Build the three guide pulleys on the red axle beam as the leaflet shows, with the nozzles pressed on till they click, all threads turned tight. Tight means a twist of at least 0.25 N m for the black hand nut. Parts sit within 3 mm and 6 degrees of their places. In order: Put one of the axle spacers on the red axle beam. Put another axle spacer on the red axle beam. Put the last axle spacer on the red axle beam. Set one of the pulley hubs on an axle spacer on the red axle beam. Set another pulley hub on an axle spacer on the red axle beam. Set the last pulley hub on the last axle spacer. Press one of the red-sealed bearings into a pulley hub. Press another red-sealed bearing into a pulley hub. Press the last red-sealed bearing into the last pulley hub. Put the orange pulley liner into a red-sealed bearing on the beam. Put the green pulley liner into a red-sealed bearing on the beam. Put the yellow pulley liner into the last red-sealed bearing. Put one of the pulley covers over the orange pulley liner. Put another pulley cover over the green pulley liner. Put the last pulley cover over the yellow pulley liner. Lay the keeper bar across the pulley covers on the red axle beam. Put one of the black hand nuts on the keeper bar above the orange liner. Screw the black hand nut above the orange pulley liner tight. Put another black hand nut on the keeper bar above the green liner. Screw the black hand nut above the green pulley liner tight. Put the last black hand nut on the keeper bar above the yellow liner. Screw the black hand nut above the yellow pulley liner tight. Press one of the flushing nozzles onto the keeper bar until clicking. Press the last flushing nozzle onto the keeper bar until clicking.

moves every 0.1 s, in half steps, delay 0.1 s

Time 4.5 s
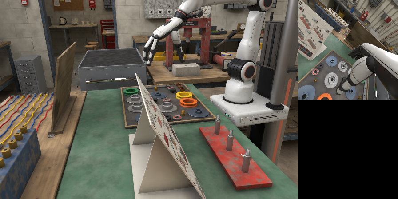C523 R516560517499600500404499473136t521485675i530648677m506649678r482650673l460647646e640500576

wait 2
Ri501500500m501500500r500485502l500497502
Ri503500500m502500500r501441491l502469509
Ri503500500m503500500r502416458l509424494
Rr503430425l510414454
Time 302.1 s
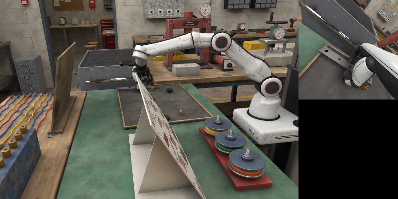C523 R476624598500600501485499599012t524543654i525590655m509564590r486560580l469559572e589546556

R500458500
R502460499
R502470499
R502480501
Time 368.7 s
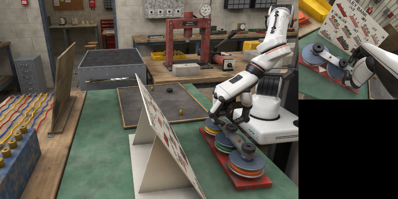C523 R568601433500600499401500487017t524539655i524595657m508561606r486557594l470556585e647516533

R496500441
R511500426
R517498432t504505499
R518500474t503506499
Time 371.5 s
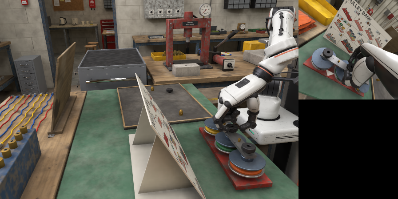C523 R570601425499600500401499487019t525540655i524598658m508562606r486557594l470556585e645518525

R483500553
R482498503
R489500457
R504502428
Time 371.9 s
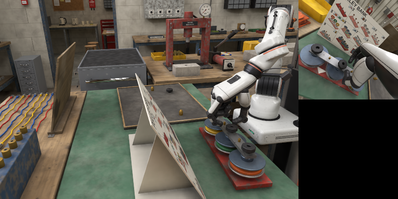C523 R567601431500600499401500487017t524540655i524594657m508561606r486557594l470556585e647517532

R516498423t503502499
R518498451
R520500495t502503499
R510496544t500501500
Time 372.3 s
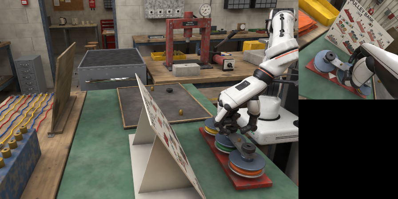C523 R570602419500600501401500487017t524539654i524594657m508561606r486557594l470556585e643520521

R499496577
R488500580
R484500562
R486498535t500499500
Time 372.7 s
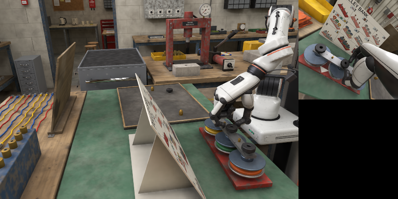C523 R569602433500600500401500487017t524540655i524595657m508562606r486557594l470556585e647517531

hold
hold
hold
R496498478
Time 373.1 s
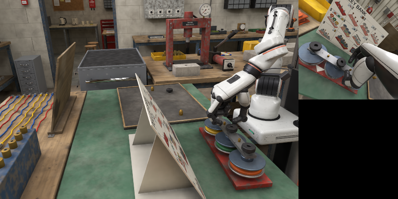C523 R567601435500600500401500487017t524539655i524594657m508561606r486557594l470556585e648516534

R493498450
R501502430
R513500425
R517500447t504506499
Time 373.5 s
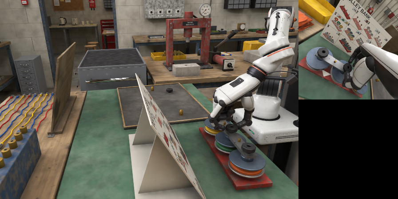C523 R568601424500600500401500487022t522534656i524594657m508561606r486557594l470556585e644518526

R520500489t502504499
R514496539t500501500
R503496571
R488498580
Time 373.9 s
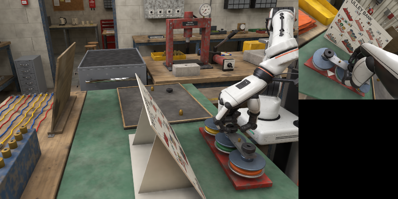C523 R570601424499600500401499487019t525540655i524598658m508562606r486557594l470556585e645519524

R483500566
R482498518i500497499
R486500469i500499500
R498502433
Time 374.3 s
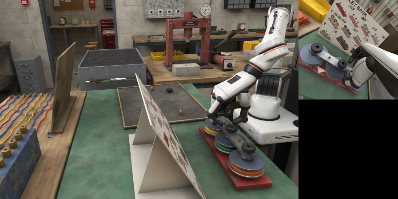C523 R567601432500600499401500487017t524540655i524594656m508561606r486557594l470556585e647516533

R512500422
R518498443
R520500481t502505499
R514496531t501501500
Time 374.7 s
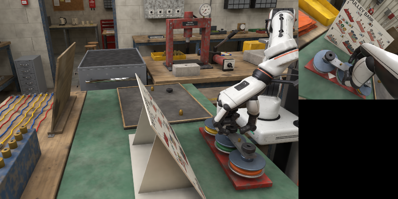C523 R569602419500600501401500487017t524539655i524594657m508561606r486557594l470556585e643520522

R504496568
R490498578t500499500
R484500570i500495498
R483498524i500496499
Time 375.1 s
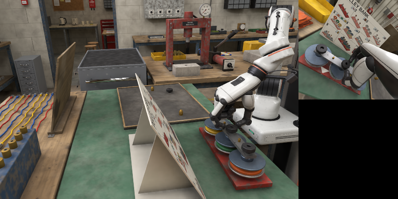C523 R569602432500600500401500487017t525539655i524595657m508562606r486557594l470556585e647517531

R486498477i500499500
R497502439
R510500422
R518498437t503505499
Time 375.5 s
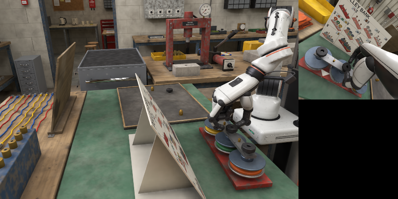C523 R567602425500600500401500487022t521534656i524594657m509561606r486557594l470556585e645518528

R520500473t502506499
R516498525t500502500
R505496564t500499500
R492496579t500499500
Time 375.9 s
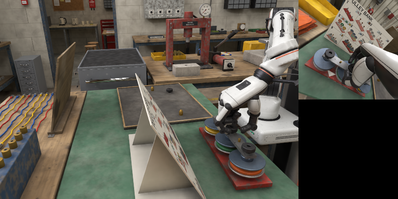C523 R570602423499600500401499487017t524540655i524596658m508561606r486557594l470556585e644519523

R485500575i500495498
R482500532
R483500485
R494500442
